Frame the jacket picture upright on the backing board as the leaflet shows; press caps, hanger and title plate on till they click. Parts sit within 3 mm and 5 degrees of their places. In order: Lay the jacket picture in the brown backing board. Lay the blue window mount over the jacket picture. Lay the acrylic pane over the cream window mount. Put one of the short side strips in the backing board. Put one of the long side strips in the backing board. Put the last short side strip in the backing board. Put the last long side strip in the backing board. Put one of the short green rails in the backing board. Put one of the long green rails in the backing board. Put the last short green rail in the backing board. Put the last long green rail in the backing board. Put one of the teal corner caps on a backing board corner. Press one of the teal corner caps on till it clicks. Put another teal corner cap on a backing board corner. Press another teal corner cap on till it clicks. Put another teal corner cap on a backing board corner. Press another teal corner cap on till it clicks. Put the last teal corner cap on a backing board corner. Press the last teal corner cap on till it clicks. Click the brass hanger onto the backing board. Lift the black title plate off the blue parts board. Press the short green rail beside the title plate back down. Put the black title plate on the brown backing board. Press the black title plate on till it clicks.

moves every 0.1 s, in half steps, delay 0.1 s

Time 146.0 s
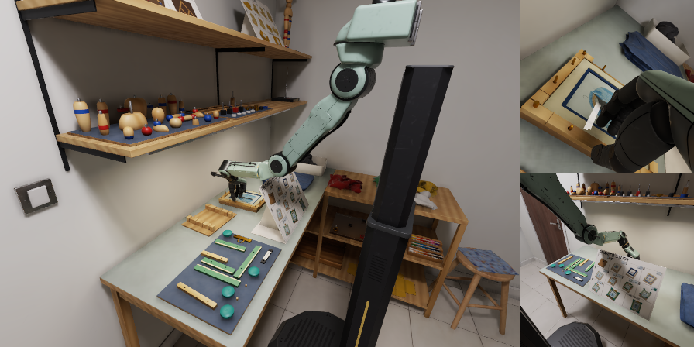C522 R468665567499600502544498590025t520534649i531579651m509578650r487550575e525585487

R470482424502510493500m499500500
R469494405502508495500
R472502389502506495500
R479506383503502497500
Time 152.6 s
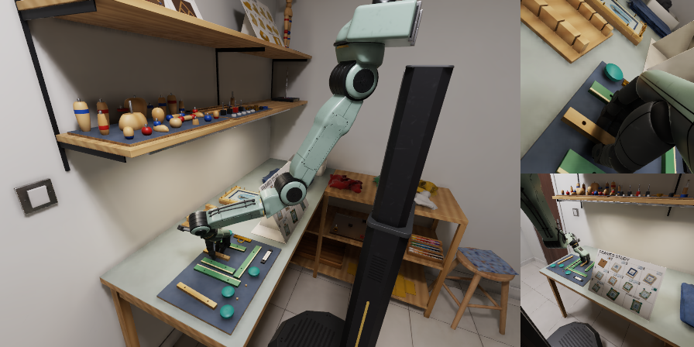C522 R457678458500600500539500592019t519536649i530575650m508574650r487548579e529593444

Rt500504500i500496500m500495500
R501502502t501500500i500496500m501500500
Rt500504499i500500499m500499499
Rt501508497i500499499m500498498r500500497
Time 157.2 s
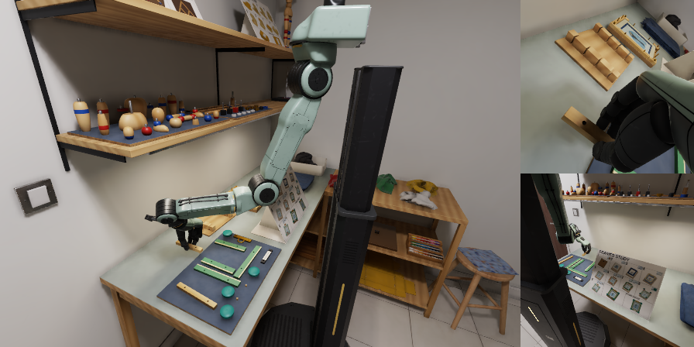C522 R429665459500600499537501593015t520538649i530573649m508571650r486552567e505596450

R508494614502532500500
R510494614502530500500
R512494614502530500500
R518494615502532500500
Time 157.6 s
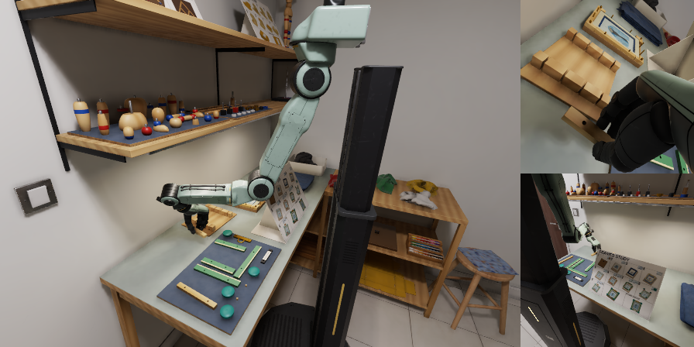C522 R431664484500600499558501582015t520538649i530573649m508571650r486552567e502596458

R522496615502532500500
R526494611502530500500
R534492609502530500500
R542488608502530500500
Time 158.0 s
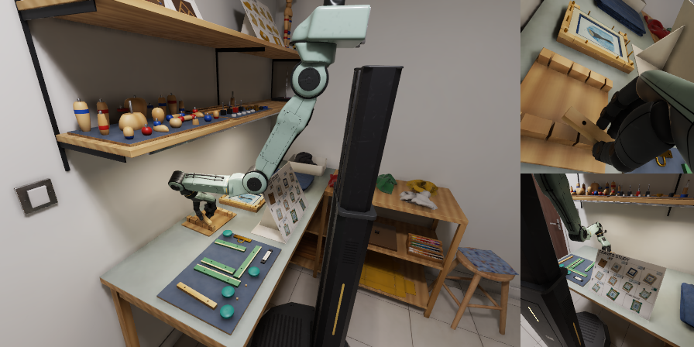C522 R435663509500600499576501565015t520538649i530573649m508571650r486552567e498594468

R548488604502530498500
R556488600502530498500
R561490598502528500500
R565496594500526500500
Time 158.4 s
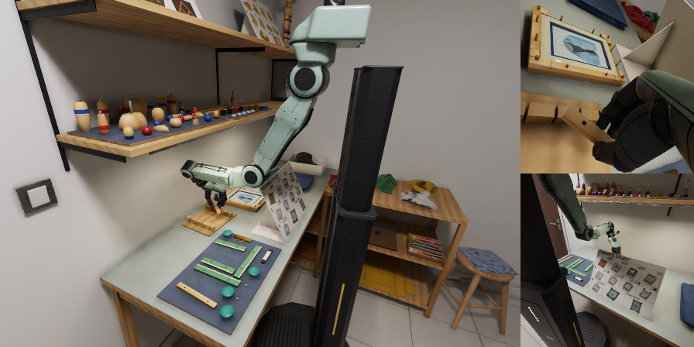C522 R446660533500600499589501546015t520538649i530573649m508571650r486552567e498592479

R569500593500526500500
R571502593502524500500
R575506589502524500500
R581508581502528500500
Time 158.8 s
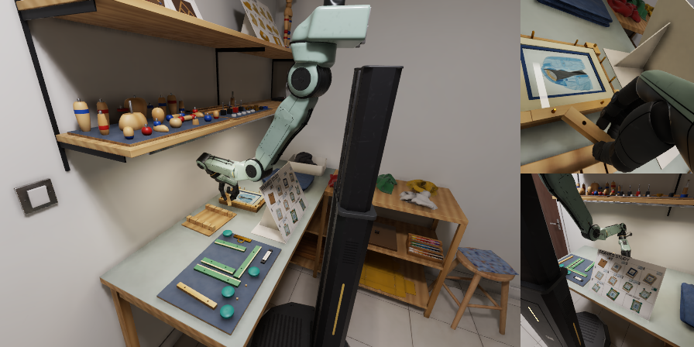C522 R461660554499600499596502528015t520538649i530573649m508571650r486552567e500590490

R585508573504532498500
R590504557504536498500t499507498i500498500m500497498
R593498543502540498500
R589496529500540498500
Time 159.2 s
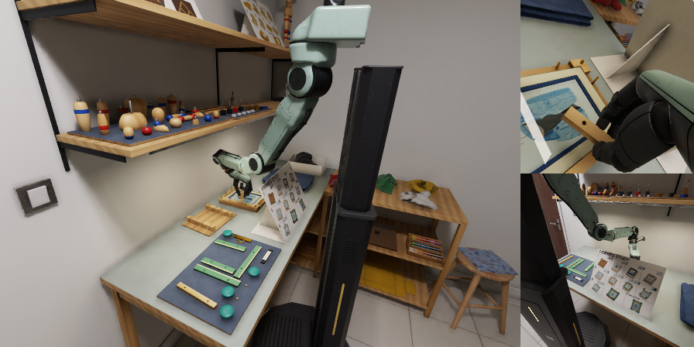C522 R479661570498600500600502503015t519538649i530573650m508571650r486552567e504587500

R581496519500538498500
R572498511500534498500
R562502506500530498500
R550508502500526498500
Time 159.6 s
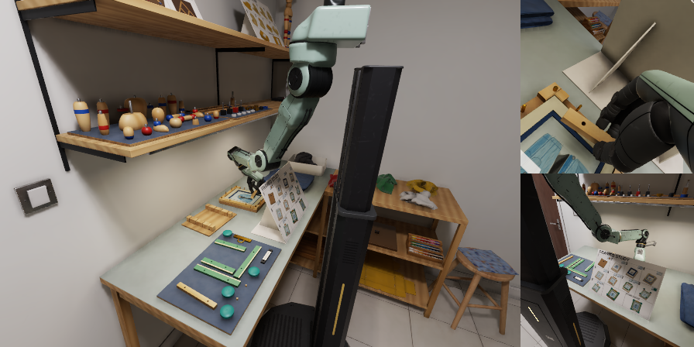C522 R498661575499600500597501474015t519539649i530573650m508572649r486552567e511587507

R538514501500520498500
R524518501500512498500
R510518500
R502512498
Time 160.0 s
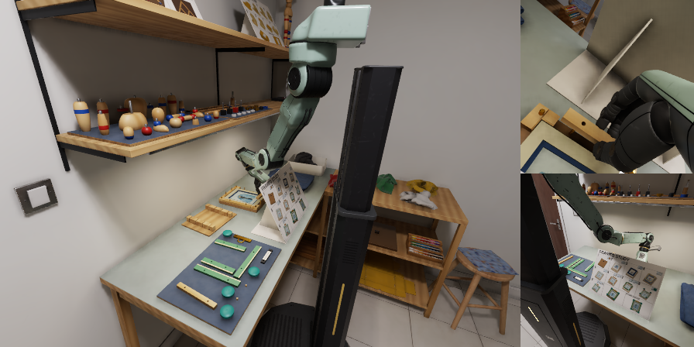C522 R507664576500600500591500459015t519539649i530573650m508572649r486552567e514586510

R500504498500500500500
hold
hold
hold
R502504500504496498500
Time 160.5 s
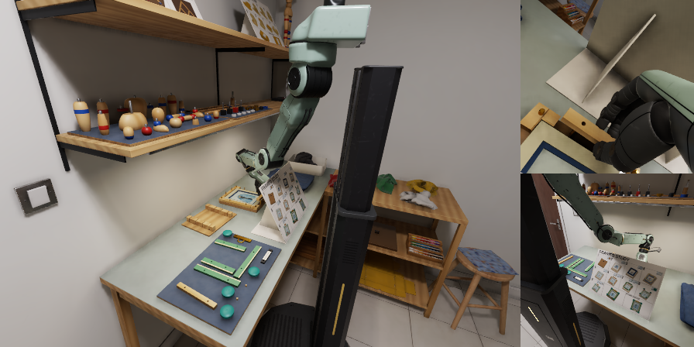C522 R507665576500600500591500459015t519539649i530573650m508572649r486552567e514586510

R504506498506492496500
R502506496
R500506500502498500500
R500508500502500500500
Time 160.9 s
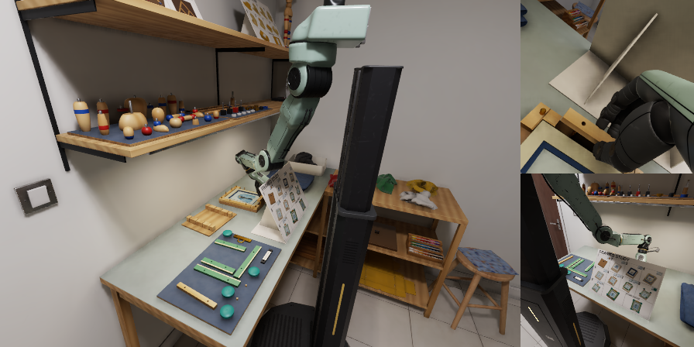C522 R508667576502600503593500462015t519539649i530573650m508572649r486552567e514587508

R500508500
R500508500
R500508500
R500510500
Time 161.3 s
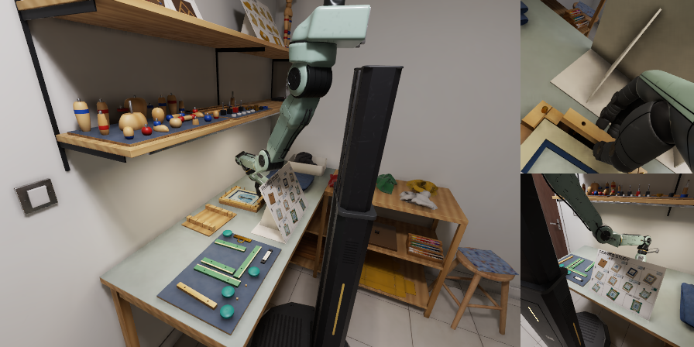C522 R508669576502600504593500462015t519539649i530573650m508572649r486552567e514587508

R500510500
R500508500
R500508500
Rt501506499i500497499
